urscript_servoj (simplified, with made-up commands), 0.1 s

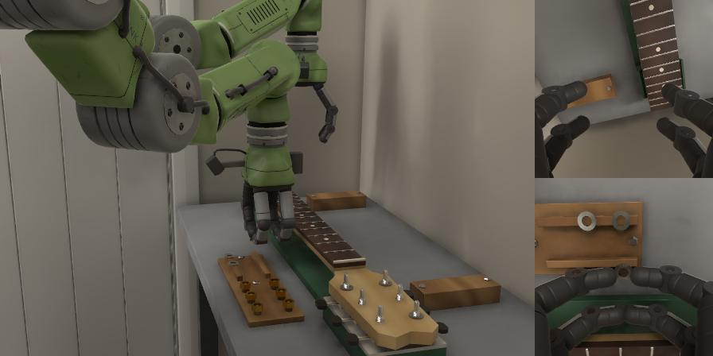R joints -53 14 19 65 139 121 100, 364 179 895, 0 0 -100, -3 100 0, 10, tips 18 -13 131, 18 13 131, -18 6 130, -18 -6 130. L joints 28 2 49 63 119 149 76, 482 413 1014, 0 0 -100, -97 26 0, 66, tips 19 41 146, 18 -41 146, -18 -41 146, -18 41 146. Torso joints 840. Base. Camera 159 -706 1222, 22 94 -24, 97 -23 0
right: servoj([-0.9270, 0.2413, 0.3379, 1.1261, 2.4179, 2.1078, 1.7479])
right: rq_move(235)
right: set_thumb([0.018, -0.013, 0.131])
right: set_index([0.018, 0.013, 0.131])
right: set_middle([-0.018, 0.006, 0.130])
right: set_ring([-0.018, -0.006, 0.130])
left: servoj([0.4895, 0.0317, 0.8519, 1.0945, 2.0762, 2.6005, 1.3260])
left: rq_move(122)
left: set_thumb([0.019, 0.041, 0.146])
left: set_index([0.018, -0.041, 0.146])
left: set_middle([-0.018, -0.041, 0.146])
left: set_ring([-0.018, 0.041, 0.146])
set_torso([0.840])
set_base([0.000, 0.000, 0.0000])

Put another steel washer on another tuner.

right: servoj([-0.9014, 0.1843, 0.4411, 1.1784, 2.3209, 2.2681, 1.6077])
right: rq_move(255)
right: set_thumb([0.018, -0.009, 0.128])
right: set_index([0.018, 0.006, 0.128])
right: set_middle([-0.018, 0.003, 0.128])
right: set_ring([-0.018, -0.003, 0.128])
left: servoj([0.4887, 0.0310, 0.8521, 1.0952, 2.0758, 2.6006, 1.3266])
left: rq_move(121)
left: set_index([0.018, -0.042, 0.146])
left: set_middle([-0.018, -0.042, 0.146])
left: set_ring([-0.018, 0.042, 0.146])
set_base([0.000, 0.000, 0.0002])
